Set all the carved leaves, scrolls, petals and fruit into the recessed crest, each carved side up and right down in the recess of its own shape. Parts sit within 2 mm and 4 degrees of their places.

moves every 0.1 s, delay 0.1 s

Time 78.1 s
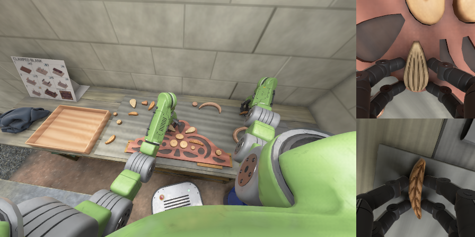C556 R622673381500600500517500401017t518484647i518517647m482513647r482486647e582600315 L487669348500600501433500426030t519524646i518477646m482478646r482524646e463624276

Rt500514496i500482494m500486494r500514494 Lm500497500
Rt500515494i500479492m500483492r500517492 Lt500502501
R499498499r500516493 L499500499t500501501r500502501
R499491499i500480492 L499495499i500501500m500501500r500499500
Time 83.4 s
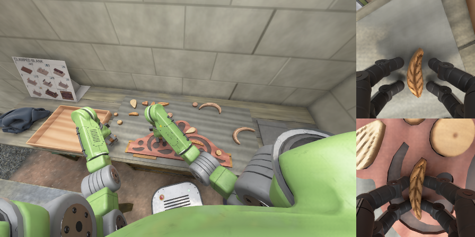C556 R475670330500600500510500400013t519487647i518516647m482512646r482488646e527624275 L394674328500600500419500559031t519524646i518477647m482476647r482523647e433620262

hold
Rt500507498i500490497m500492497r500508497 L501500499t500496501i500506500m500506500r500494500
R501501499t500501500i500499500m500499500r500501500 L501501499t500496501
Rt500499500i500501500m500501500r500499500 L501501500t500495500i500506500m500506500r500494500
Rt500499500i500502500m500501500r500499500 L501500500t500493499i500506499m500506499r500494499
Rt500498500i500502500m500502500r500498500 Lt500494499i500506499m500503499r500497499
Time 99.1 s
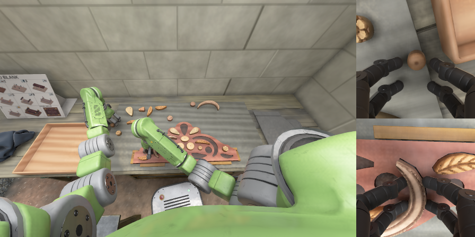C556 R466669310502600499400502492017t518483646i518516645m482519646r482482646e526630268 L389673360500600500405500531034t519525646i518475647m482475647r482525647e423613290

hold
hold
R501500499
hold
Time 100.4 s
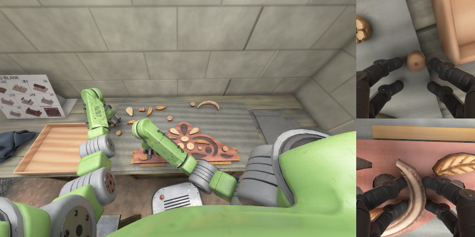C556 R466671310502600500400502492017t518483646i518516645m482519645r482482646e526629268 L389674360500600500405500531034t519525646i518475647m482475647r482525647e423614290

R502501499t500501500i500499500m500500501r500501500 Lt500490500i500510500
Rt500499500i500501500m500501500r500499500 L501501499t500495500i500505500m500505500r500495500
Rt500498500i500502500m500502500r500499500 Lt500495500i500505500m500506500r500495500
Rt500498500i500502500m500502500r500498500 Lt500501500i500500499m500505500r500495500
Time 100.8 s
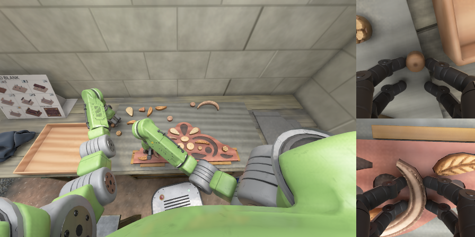C556 R466671310502600500400502492021t518481646i518518645m482520645r482481646e527629268 L390675360500600500405500531023t519519647i518480647m482481647r482520647e423614290

Rt500497500i500503500m500503500r500497500 L501499499t500497499i500505499m500503499r500497499
Ri500503500m500504500r500496500 Lt500493497i500511496m500508496r500492496
Rt500498500i500503500m500504501r500496500 Lt500488496i500517494m500513494r500487494
Ri500503500m500504501r500496500 Lt500488496i500518494m500513495r500487495
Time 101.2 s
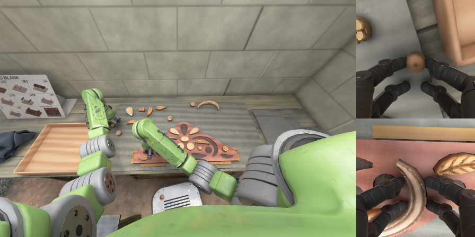C556 R466671310502600500400502492025t518478646i518520645m482522645r482479645e527629268 L390675360500600500405500531021t519518646i518481646m482490644r482511643e423614290

R501500499i500503500m500504501 L501497499t500487496i500518494
R501495499 L501491499
R501488499i500500501m500505502r500500501 L501483499
R501482500t500499500i500501501m500501501 L501478499i500518493m500504498
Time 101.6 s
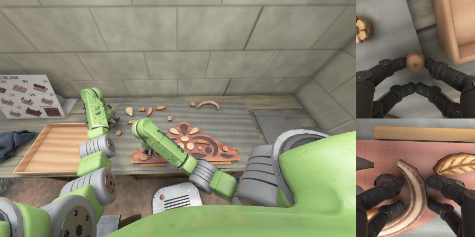C556 R466668310502600499400502492029t518478646i518522645m482526646r482476646e526628268 L390671360500600500405500531020t519518647i518481647m482494642r482507642e423613290

R502480501i500501501m500499501r500500501 L503476498500501500500t500489496i500517494m500503499r500497499
R506482507500497500500t500498500i500502500m500498500 L510479495500505500500i500516494m500502499r500498499
R512487514500493500500i500502501r500499500 L518484491500511500500
R519492525500488501500t500499501 L530489485500518500500t500490496
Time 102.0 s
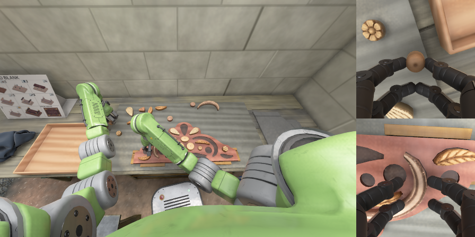C556 R469661313502600499401502487032t518476646i518524646m482525647r482476647e526623269 L394663358500600500408500539020t519518647i518481647m482494642r482507642e425613288

R524495534500484501500 L540493480500524500500i500515494m500502499r500498499
R530497542500480500500 L548497476499530500500
R533498547500477500500 L554499473499534500500
R534499549500477500500 L556501472499536500500
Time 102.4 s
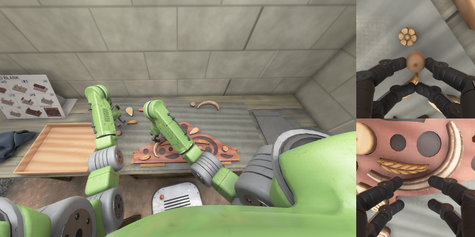C556 R481660331501600498409500458033t518476647i518525647m482525647r482475646e528619276 L413661348499600501433499574020t519518647i518482647m482494642r482507642e436618276

R535499550501477500500 L556501471499536500500t500488496i500516494m500503499r500497499
R535499550501476500500 L556500471499535499500
R534500549501476500500 L556500472499535499500
R534499549502477501500 L556501471499536500500
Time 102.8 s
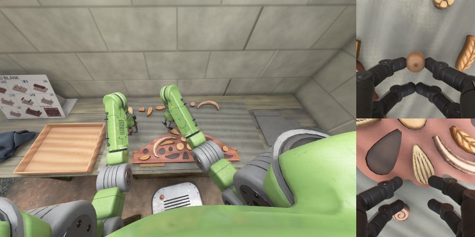C556 R496660354501600498430499429033t518476647i518525647m482525647r482475646e529615288 L437661336499600501480499598020t519518647i518482647m482494643r482507642e446620261

R534499549502477501500 L556501471499536500500
R534500550501476500500 L556501471499536499500t500490496i500515495m500502499r500498499
R533501550501476500500 L556502471499536499500
R533503550502477500500 L556503472499535500500i500514495m500501500r500499500
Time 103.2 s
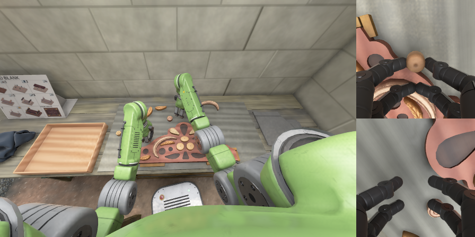C556 R511660376500600498459498409033t518476647i518525647m482525647r482475646e532608303 L461661323499600501534499594020t519518647i518481647m482494643r482507642e451620249

R533504549502477500500e505493521 L555503472499535500500e506493484
R530505544502479500500 L550504474499532499500m500501499
R526505539501482500500 L544504477499528499500
R520504531501486500500 L535503482499522499500
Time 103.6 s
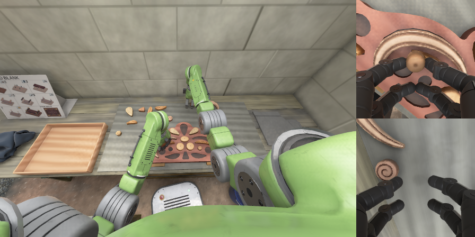C556 R524663395500600499490499401033t518476647i518525647m482525647r482475646e536601320 L483663312499600501574500568020t519518647i518481647m482493643r482507643e453618243

R514504522502489500500 L526503486499516499500
R508503514502492500500 L516503490500511499500
R505501508501496500500 L509502493500507499500
L504500496t500489496i500515495m500502500r500497499
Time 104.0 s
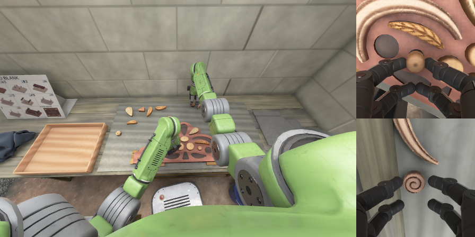C556 R529665403500600499502499400033t518476647i518525647m482525647r482475646e538596326 L491664308499600500585500553020t519518647i518481647m482493642r482507643e454618242

hold
R499499499501500500500
L500500499
Lt500490496i500514495r500499499
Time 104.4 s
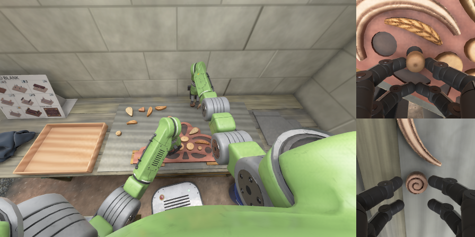C556 R529665403500600500502500400033t518476647i518525647m482525647r482475646e538596326 L492664308500600500585500553020t519518647i518481647m482493643r482507643e454618242

hold
R499499498 L499500499t500491496m500501499r500500499
R498499498 L498500499
hold
Lt500488496i500517494m500503499r500496499
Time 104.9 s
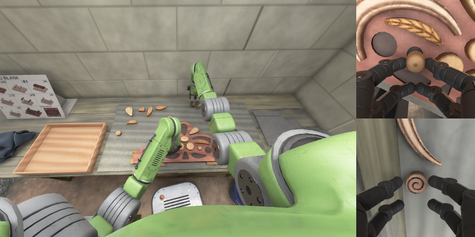C556 R529665403500600500502500400033t518476647i518525647m482525647r482475646e538596326 L491664308500600500585500553020t519518646i518481647m482493642r482508642e454618242

Lm500504498r500495498
Li500518493
R500502498 L500502499
R499507497500502500500 L500506499500499500500
R499512497500503500500 L500508499500498500500
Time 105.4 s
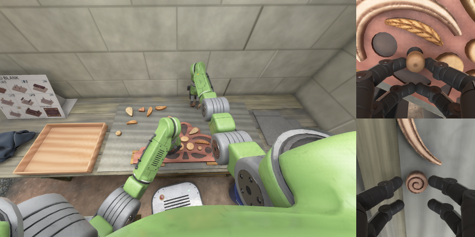C556 R529666403500600500502500400033t518476647i518525647m482525647r482475646e537597326 L492665308500600500585500553020t519518647i518481647m482494642r482507642e454619242

R499513498500503500500 L499509499i500517494m500503499r500497499
R499511498 L500508499500499500500
R500510498 L500507499
R500508498 L500506499
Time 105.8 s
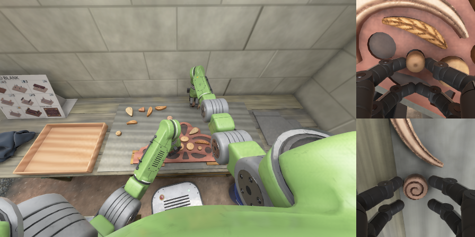C556 R528672402500600500499500400033t518476647i518525647m482525647r482475646e537599326 L492669308500600500584500555020t519518647i518481647m482494642r482507642e454621242

R500505499 L499504499
L499502499
R500500498 Lt500489496i500516494m500502499r500498499
hold
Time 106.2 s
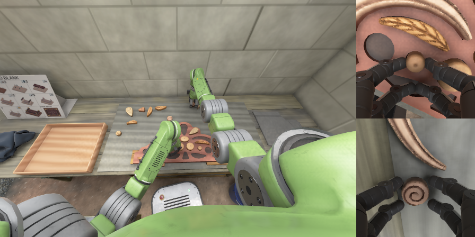C556 R528674403500600500499500400033t518476647i518525647m482525647r482475646e537599326 L491670308500600500584500555020t519518647i518481647m482494642r482507642e454622242

hold
R499499499
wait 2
R500500499t500506500i500494500m500495500r500505500 L500501499t500494498i500508498m500501500r500499500
Lt500499500i500501500m500501500r500499500
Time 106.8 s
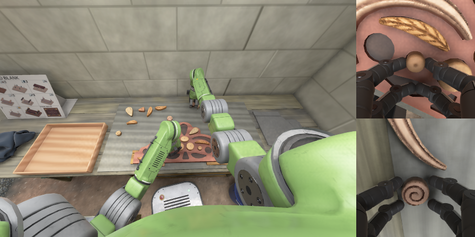C556 R528674403500600500499500400033t518476647i518525647m482525647r482475646e537599327 L491670308500600500584500555020t519518647i518481647m482494642r482507642e454622242

R500500498t500506500i500494500m500495500r500505500 Lt500501500i500499500m500499500r500501500
Rt500505500i500494500m500495500r500505500 Lt500502500i500498500m500498500r500502500
Rt500501500m500495500r500505500 Lt500502500i500498500m500497500r500503500
Rt500503499i500496499m500497499r500503499 Lt500503500i500497500m500497500r500503500
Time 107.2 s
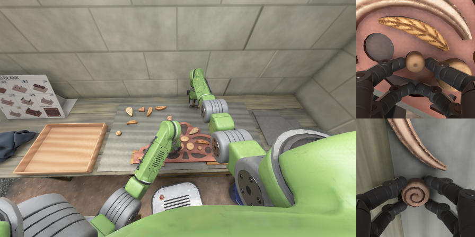C556 R528674403500600500499500400020t518482647i518518648m482520647r482481647e537599327 L492670308500600500584500555023t519519647i518480646m482492643r482509643e454622242

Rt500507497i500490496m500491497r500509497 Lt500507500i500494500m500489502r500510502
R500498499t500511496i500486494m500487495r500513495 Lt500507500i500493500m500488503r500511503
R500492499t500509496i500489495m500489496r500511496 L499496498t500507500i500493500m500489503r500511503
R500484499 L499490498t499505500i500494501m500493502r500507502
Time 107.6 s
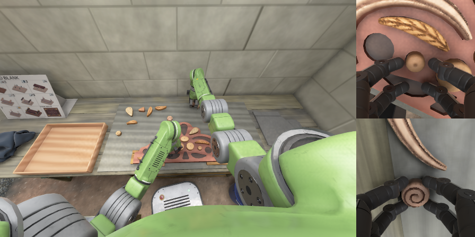C556 R528673403500600500499500400016t519484646i518516646m482518646r482482646e537599326 L491670308500600500584500555036t519526646i518474646m482480645r482519645e454621242

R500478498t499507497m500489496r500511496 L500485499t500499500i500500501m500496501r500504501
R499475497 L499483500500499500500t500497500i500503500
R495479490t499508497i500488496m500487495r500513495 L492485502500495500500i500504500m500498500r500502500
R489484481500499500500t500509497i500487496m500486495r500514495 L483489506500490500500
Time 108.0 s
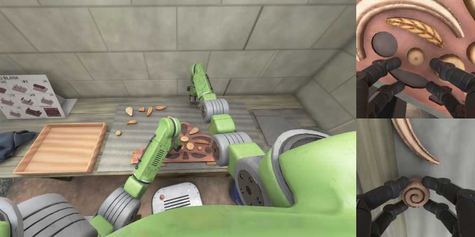C556 R527664401500600500499500400009t518488645i518512645m482514645r482486645e537598324 L490663309500600500582500557034t519525646i518474647m482477646r482523646e454618242

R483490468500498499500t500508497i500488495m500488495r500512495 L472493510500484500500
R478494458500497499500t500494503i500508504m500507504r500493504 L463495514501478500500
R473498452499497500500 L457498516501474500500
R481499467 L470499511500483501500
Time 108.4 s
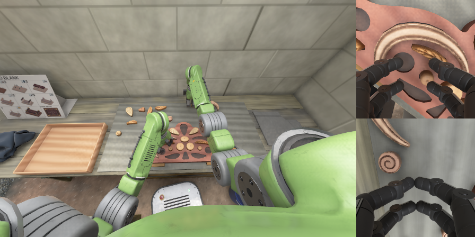C556 R518661385500600501502501400007t518488645i518511645m482511645r482488645e534607309 L475661315501600500560499580033t519525646i518475647m482476646r482524646e452618243

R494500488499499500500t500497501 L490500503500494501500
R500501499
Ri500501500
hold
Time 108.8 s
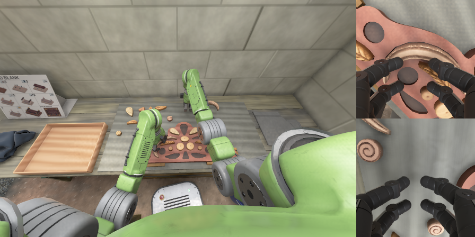C556 R517661382500600500503500400014t518485646i518515647m482515646r482485646e534608307 L472662316500600500556500583033t519525646i518475647m482476646r482524646e452618244

R500499498
hold
R501499500500501500500t500496500i500504500m500505500r500495500
R505499506500504500500t500490500i500510500m500510500r500490500
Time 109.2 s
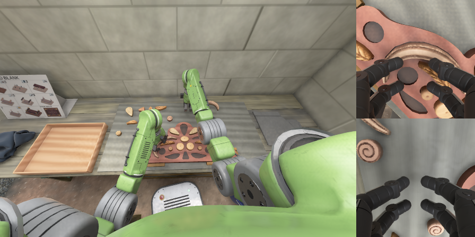C556 R517661382500600500503500400016t518484646i518516647m482515646r482485646e534608307 L473662316500600500556500583033t519525646i518475647m482476646r482524646e452618244

R509501513500507500500m500510500
R514502520500512500500
R518503524500515500500r500497500
R520504526501516500500
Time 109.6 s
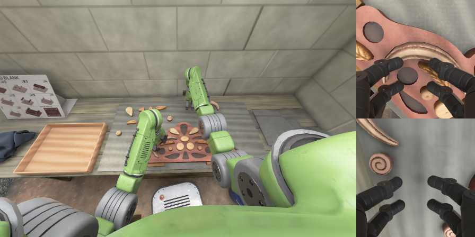C556 R523662391500600499486499401034t518475647i518525647m482525646r482476646e536605315 L472662316500600500556500583033t519525646i518475647m482476646r482524646e452618244

R518504525501515500500
R515503520501513500500
R511503514501510500500
R507502509501506500500
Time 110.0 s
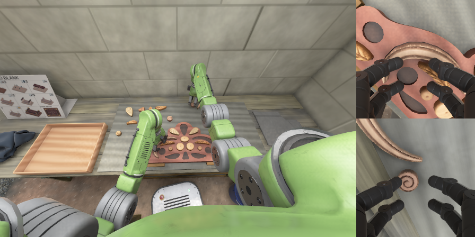C556 R530665400500600500467500406034t518475647i518525647m482525646r482475646e538601323 L472662316500600500556500583033t519525646i518475647m482476646r482524646e452618244

R504500505501503500500
hold
hold
hold
hold
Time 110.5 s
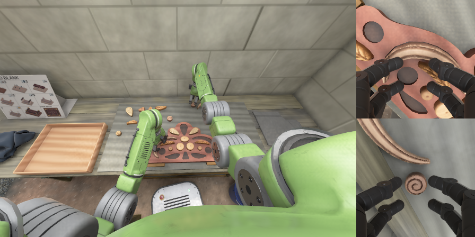C556 R531665402500600500464500407034t518475647i518525647m482525646r482475646e539600324 L472662316500600500556500583033t519525646i518475647m482476646r482524646e452618244

R498505499500499500500
R497510499500497500500
R498512499500497500500
R498512499500498500500
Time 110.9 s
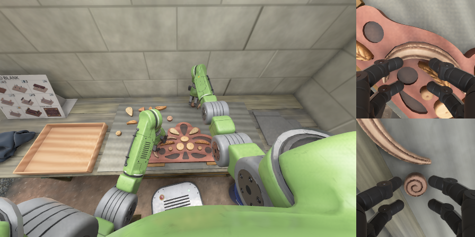C556 R530669402500600500467500406034t518475647i518525647m482525646r482475646e538600325 L472662316500600500556500583033t519525646i518475647m482476646r482524646e452618244

R499511498
R500509498
R500506498
R500503499
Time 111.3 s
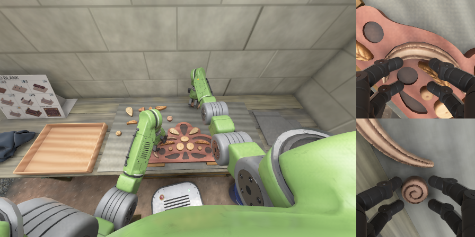C556 R530673402500600500468500405034t518475647i518525647m482525646r482475646e538602325 L472662316500600500556500583033t519525646i518475647m482476646r482524646e452618244

hold
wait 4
R501499498
hold
hold
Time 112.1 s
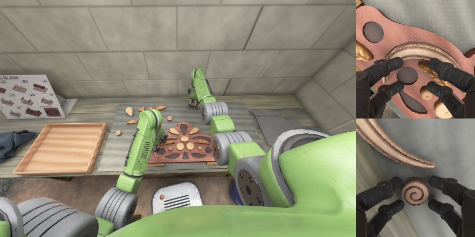C556 R530674402500600500468500405034t518475647i518525647m482525646r482475646e538602325 L473662316500600500556500583033t519525646i518475647m482476646r482524646e452618244

hold
R500500499t500505500i500495500m500495500r500505500 Lt500504500i500496500m500496500r500504500
R500501499t500510500m500490500r500510500
Rt500505500i500495500m500495500r500504500
Rt500505500i500495500m500495500r500505500
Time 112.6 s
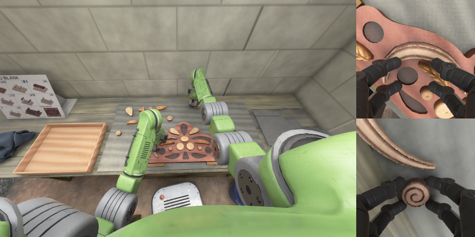C556 R530674402500600500468500405023t518482647i518521647m482520647r482481647e538602325 L472662316500600500556500583040t519528646i518472647m482472646r482528646e452618244

Rt500499500i500495500m500501500r500500499
Rt500505498i500495498m500494498r500506498
Rt500509497i500490496m500488496r500512496
R499498498t500509497i500490496m500487496
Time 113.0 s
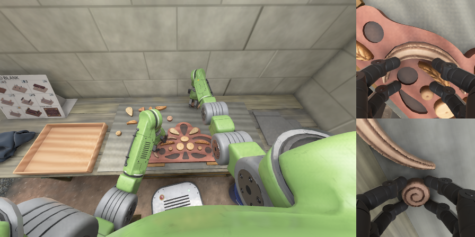C556 R530674402500600500468500405019t518483646i518518646m482518646r482482646e538602325 L472662316500600500556500583041t519528646i518472647m482472646r482528646e452618244

R499491498
R500484499
R500478499
R499476497500499500500i500490496 L499499499500499500500
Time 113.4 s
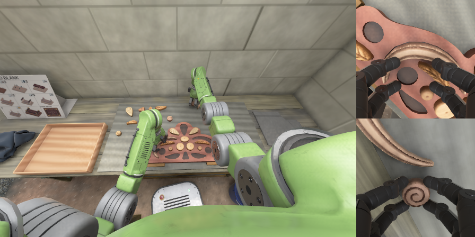C556 R530669402500600500468500405018t519484646i518518646m482518646r482483646e538601325 L472662316500600500556500583041t519528646i518472647m482472646r482528646e452618244

R495480490500498500500 L493500501500496500500
R490485481500497500500t499508497i500489496m500488496r500512496 L486501504500493500500
R482490469499495500500t499509497i500487496m500486495r500514495 L478502508500488500500
R476494459499494500500t499511496i500486495m500484494r500515494 L471503511501483500500
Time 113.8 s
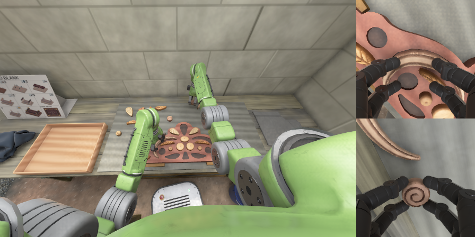C556 R526662394500600500472500404018t519484646i518518646m482517646r482483646e537604317 L467662318500600500546500589041t519528646i518472647m482472646r482528646e451619245

R472497450500492499500 L465503513501479500500
R469499444500491499500 L461503514500476500500
R467500442499491500500 L459504515500475500500
R466501442498491500500 L458504516501476501500
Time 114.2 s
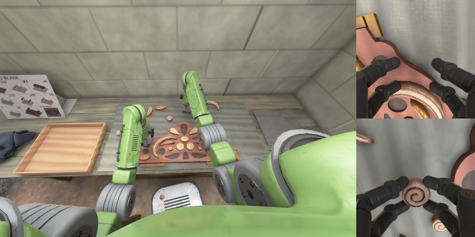C556 R513661371500600502485502401017t519484646i518518646m482517646r482484646e534613298 L450664325501600500513500599041t519528646i518472647m482472646r482528646e449621250

R466501442498490500500 L459502516501476501500
R467501442499490500500 L459500516500475501500
R467500442499491500500e500504462 L459499516500475501500
R467501442498491500500e502501466 L460499516501476501500
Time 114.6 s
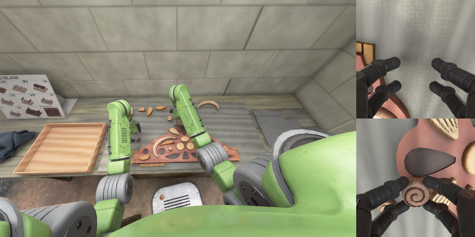C556 R498661346500600501499501400017t519484646i518518646m482517646r482484646e533617279 L432665332500600499475501597041t519528646i518472647m482472646r482528646e445621259

R467502441498490500500 L460499516501476500500
R468503442499491500500 L460499515501476500500
R471504448499492500500 L464499514501478501500
R475505455499493501500 L469500512500481501500
